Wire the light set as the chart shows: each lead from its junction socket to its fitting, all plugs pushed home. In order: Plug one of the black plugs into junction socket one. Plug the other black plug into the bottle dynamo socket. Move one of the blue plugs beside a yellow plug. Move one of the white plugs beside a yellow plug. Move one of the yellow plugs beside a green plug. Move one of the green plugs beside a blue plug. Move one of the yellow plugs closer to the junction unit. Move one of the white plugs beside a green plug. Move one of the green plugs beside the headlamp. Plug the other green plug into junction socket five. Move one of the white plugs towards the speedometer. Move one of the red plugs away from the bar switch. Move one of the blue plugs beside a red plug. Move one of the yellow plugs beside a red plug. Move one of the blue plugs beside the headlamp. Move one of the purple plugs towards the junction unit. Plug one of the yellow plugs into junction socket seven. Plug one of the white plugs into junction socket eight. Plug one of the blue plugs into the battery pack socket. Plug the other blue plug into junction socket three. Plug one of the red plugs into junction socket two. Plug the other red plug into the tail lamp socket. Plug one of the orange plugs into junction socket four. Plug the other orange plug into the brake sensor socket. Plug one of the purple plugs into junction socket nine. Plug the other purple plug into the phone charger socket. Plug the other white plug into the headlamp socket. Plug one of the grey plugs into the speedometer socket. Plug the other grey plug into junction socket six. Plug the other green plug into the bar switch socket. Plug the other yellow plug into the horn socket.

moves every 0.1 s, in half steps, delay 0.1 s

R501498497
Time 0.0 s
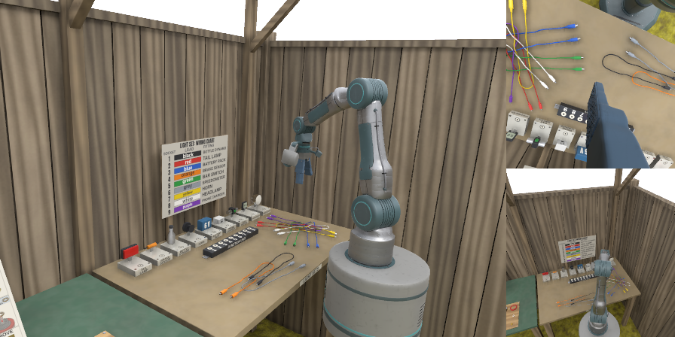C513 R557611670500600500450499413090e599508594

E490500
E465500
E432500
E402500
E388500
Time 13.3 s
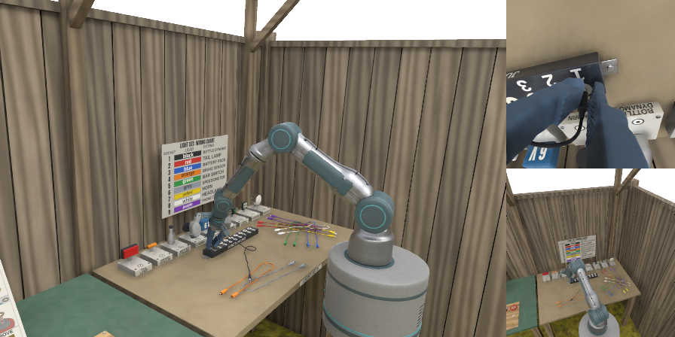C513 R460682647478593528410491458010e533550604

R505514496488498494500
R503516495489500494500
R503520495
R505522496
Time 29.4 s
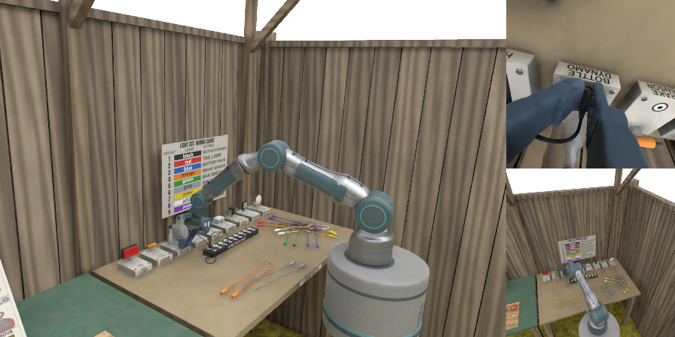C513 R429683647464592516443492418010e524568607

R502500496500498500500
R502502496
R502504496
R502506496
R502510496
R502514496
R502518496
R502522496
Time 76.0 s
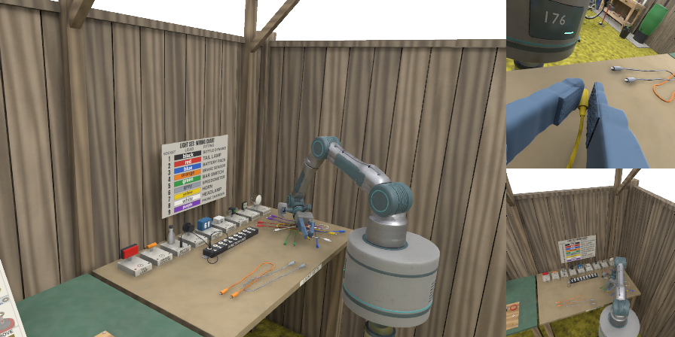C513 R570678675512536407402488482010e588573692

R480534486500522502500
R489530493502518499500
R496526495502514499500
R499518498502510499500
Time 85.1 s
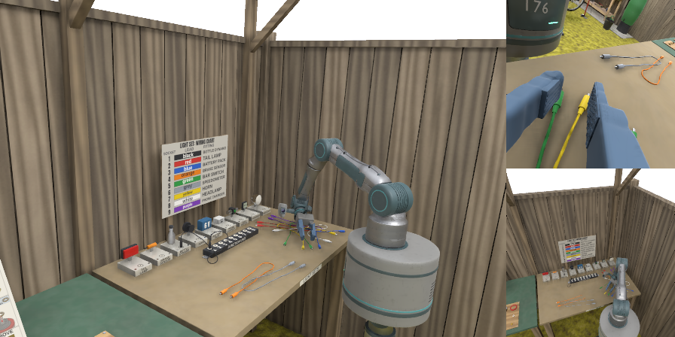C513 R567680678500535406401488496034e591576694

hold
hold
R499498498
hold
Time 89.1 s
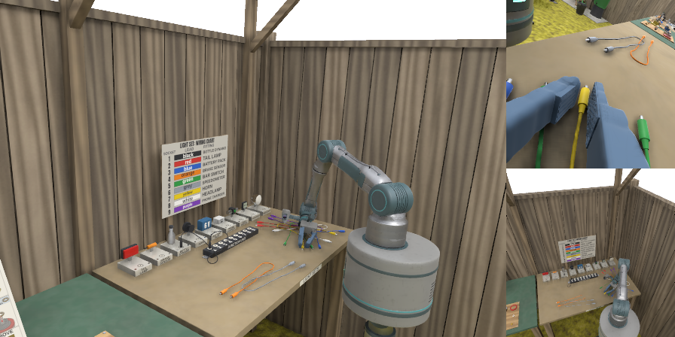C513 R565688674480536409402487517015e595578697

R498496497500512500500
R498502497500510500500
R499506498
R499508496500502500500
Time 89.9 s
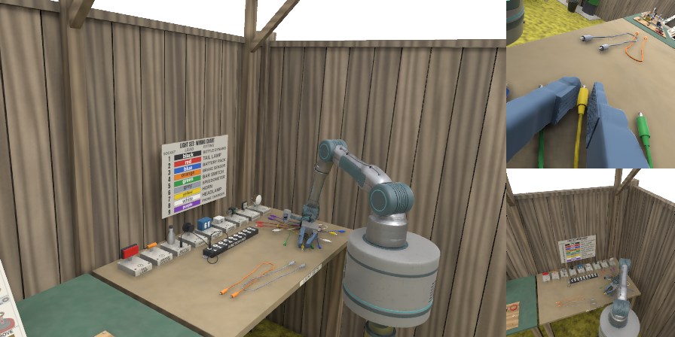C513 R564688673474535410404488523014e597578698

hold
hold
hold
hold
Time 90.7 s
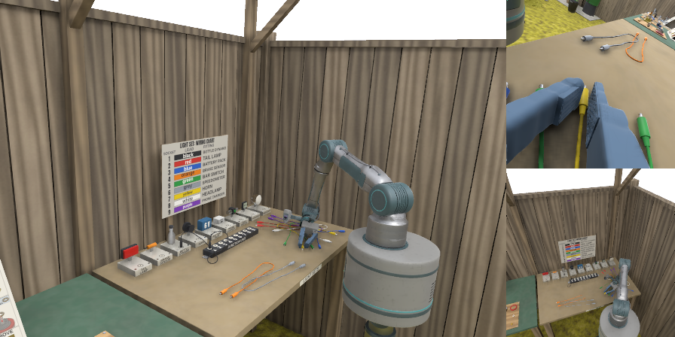C513 R565688673474535410404487523011e597578698

R503472498
R504462499500504500500
R494448505500510500500
R480438507500518500495
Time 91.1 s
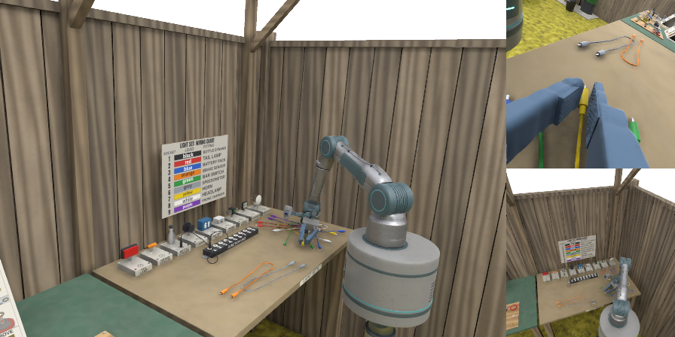C513 R565682674472535411404487525011e598573697

R453440511500528500495
R426448515500534500495
R406466517500536500500
R396484517501538501500
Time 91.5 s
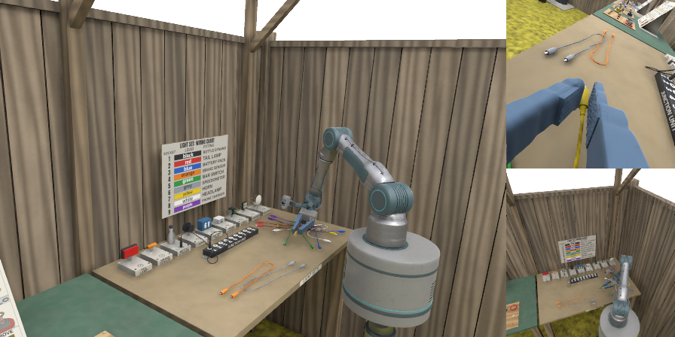C513 R553671677454536419411488544010e600562693

R392506517502540501500
R395522515502540501500
R405540517500538500500
R417550516500536500500
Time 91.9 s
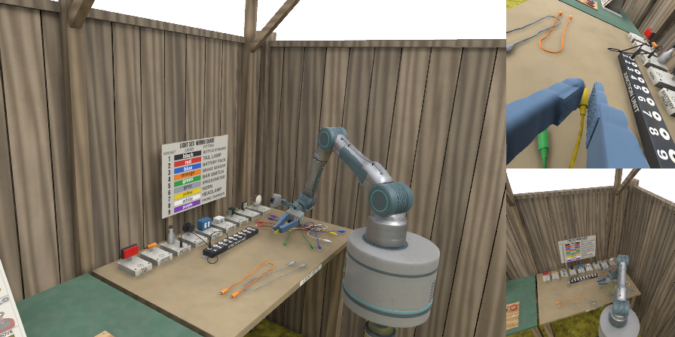C513 R531673681434536434426488566010e593562690

R440552512502532501500
R461548506503526499500
R483540501503518499500
R496530499502512501500
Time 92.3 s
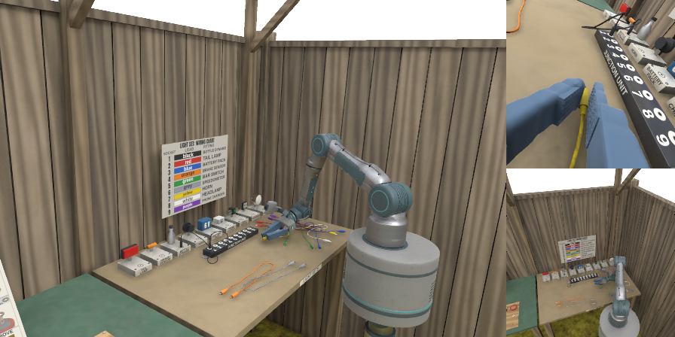C513 R519683684422536449441488580010e587570690

R500520498500508500500
R500510498500504500500
R500504498
hold
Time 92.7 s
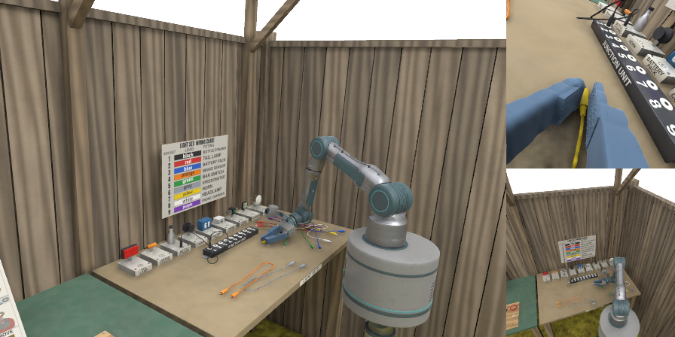C513 R519687684420536453446487583010e586573690

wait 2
R501496496500500500510
R501496496500500500508
hold
R500496498
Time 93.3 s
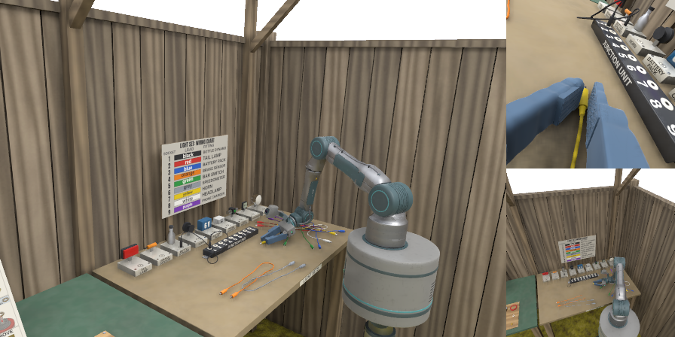C513 R519687684420536453445487583017e586573691

R500486500
R500474500500500500516
R505460505
R510456510
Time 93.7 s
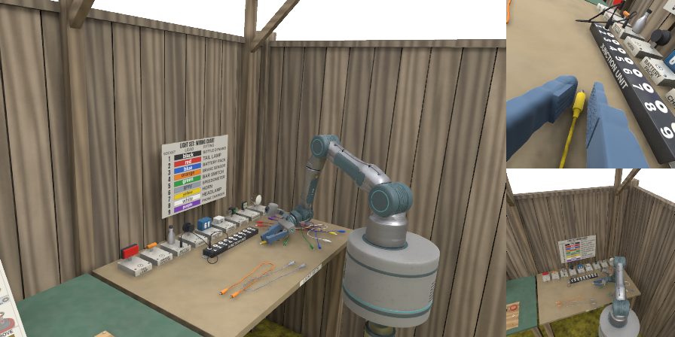C513 R519684684420536453445488583018e586571690

R509470508
hold
hold
hold
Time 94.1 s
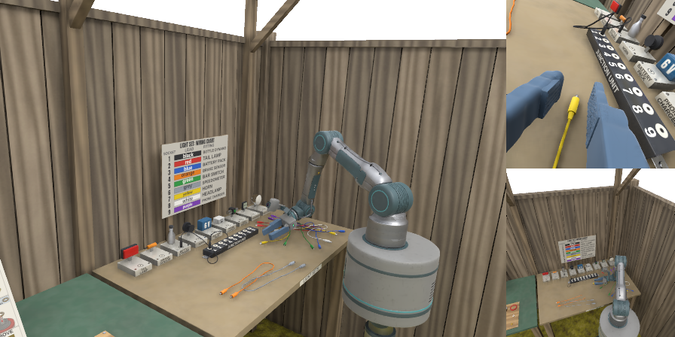C513 R520679686420536453445488583034e589566689

hold
R511494516500502500500
R521492539500504500500
R533490563502506500500
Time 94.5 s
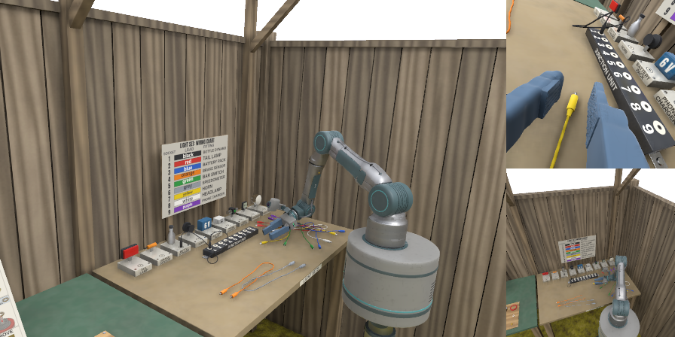C513 R521679688419536453446488583034e589567690

R539488576502508500500
R544486584500508500500
R545488585500508500500
R545488586500508500500
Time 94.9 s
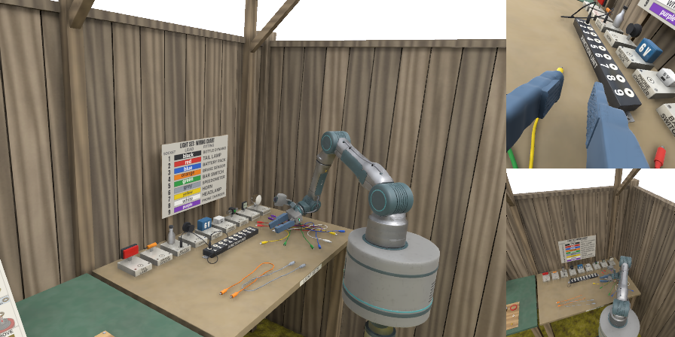C513 R530677705417536457450487586034e598567695

R544488586500508500500
R540490579500508502500
R534496566502508500500
R524508546502506500500
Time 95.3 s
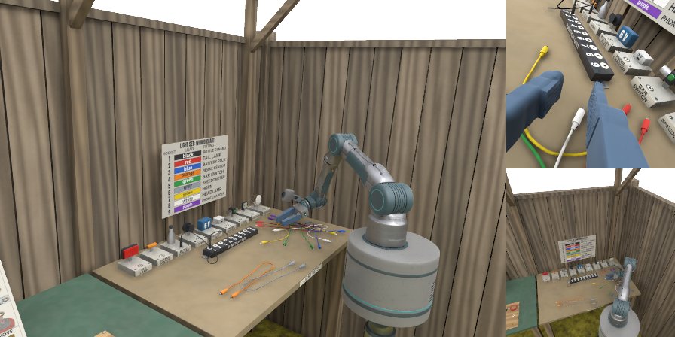C513 R539675723415535462455488589034e608570700

R514516527500504500500
R507520512500504500500
R504516502
hold
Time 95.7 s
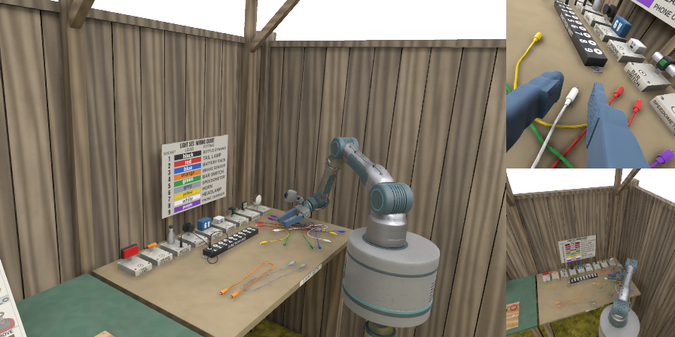C513 R542679728414536464458487590034e611575703

R500500496
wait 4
R500496498
hold
hold
hold
R492498488500510500482
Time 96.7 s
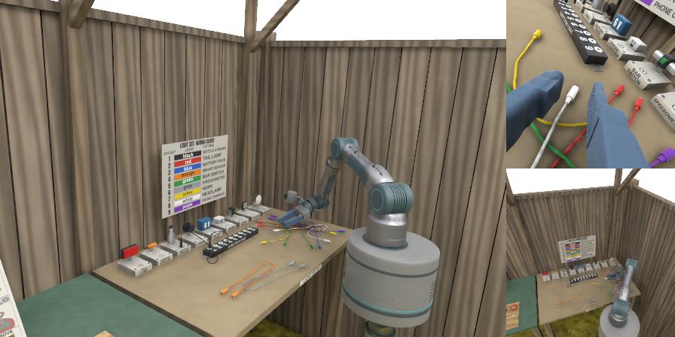C513 R541680728414536465458487590034e611576703

R485502479500518500500
R480506474500524500500
R479510474500526500500
R485518481500522500500
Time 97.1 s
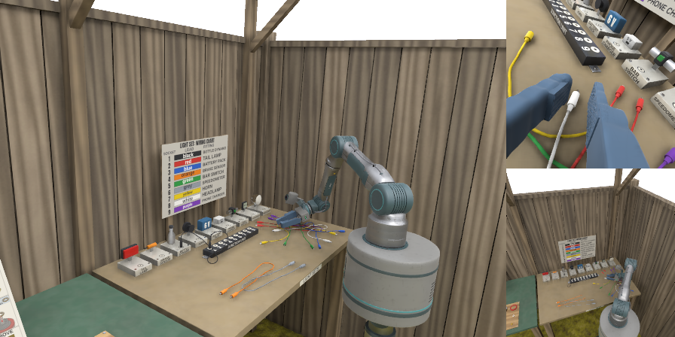C513 R539681725410536475468487594016e609573701

R493522491500512500500
R497522496500504500500
R498520498
R497514496
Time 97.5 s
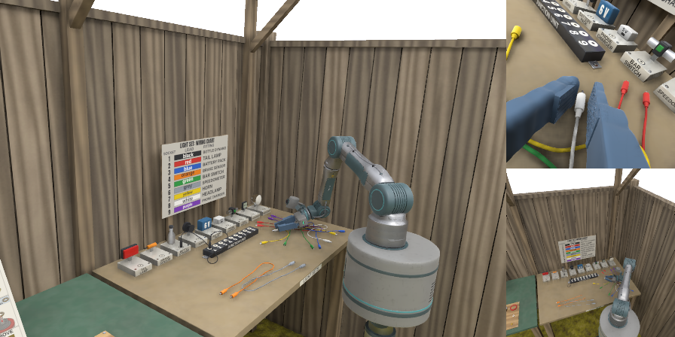C513 R536685723408535484479487597016e607574701

R499508496
R500502498
hold
hold
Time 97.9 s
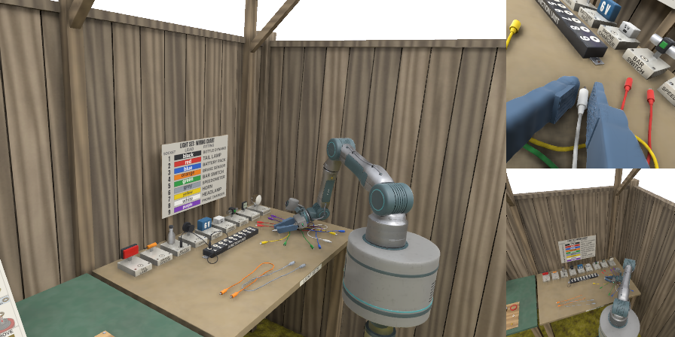C513 R536687723408535484478488597016e607576701

R500502498502500500494
hold
hold
R500500500502500500497
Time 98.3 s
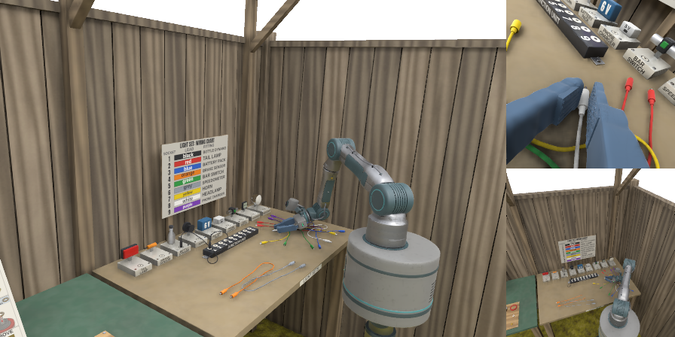C513 R536688723408535484478487597011e606576701

hold
hold
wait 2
R500492498
R502482498
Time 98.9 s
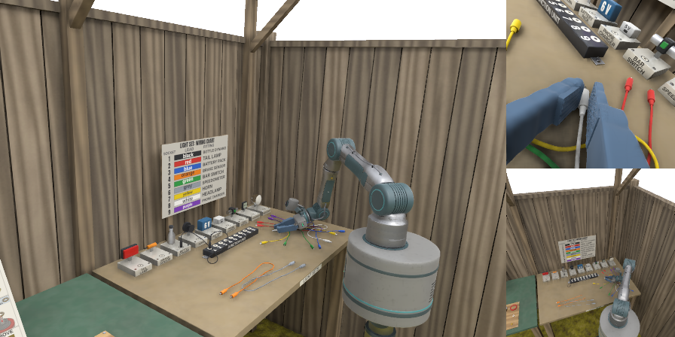C513 R536688723408535484478487597010e606576701

R503472495500500500500
R505466493500498500500
R508460490500490500500
R510454490500482500495
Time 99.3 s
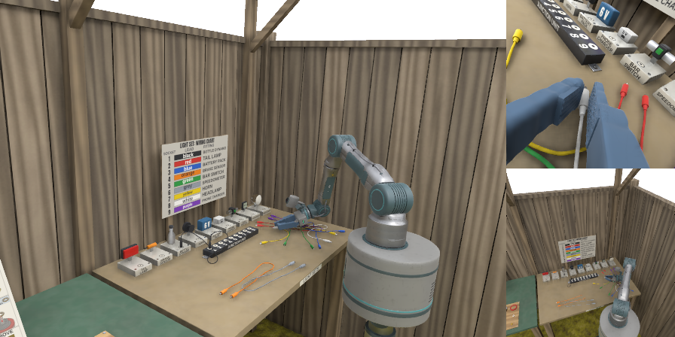C513 R536682723408536483477487596010e607572700

R516456485500472500500
R520462480500466502500
R530474472500462502500
R536482466500462500500
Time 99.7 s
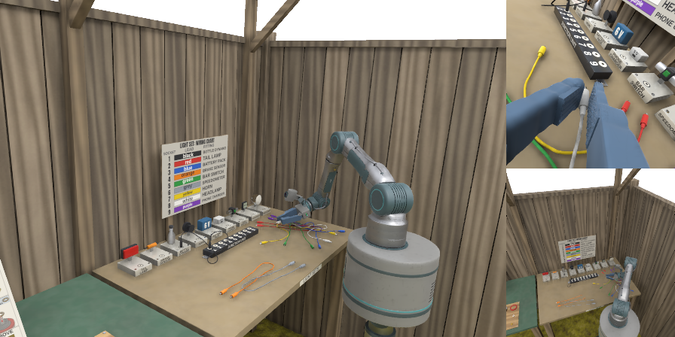C513 R540674719414536464458487590010e609568699

R540488462500462500500
R541488463500462500500
R544490466500462500500
R546490467500462500500
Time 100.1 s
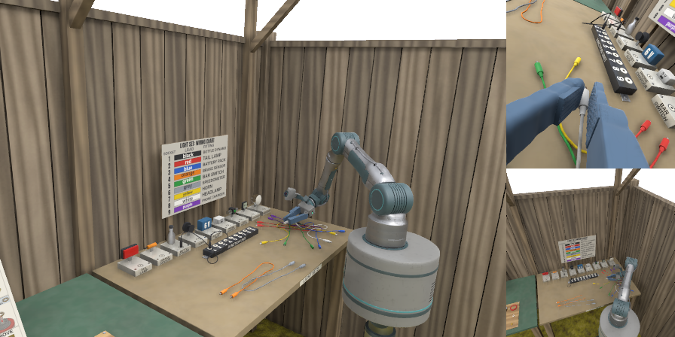C513 R549672712427536442435487575010e611569700

R548492470500462500500
R549492471499462502500
R547496472499462502500
R547500472498462499500
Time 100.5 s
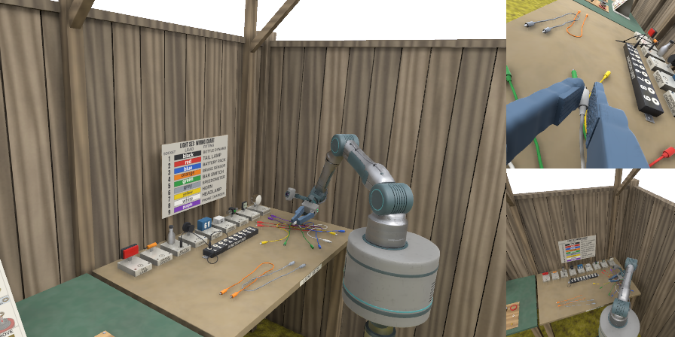C513 R559671706445536425417486554010e611571701

R544506474498462499500
R544512474500462500500
R542520473500462500500
R539524475500462500500
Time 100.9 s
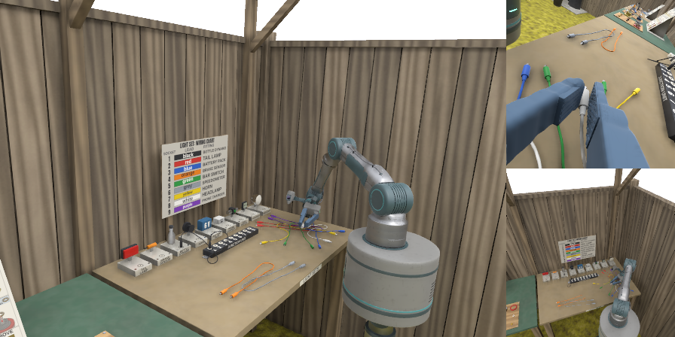C513 R568673701468536412405487530010e608575702

R537528475500462500500
R534530479502464499500
R526530485502466499500
R517530489500468500500
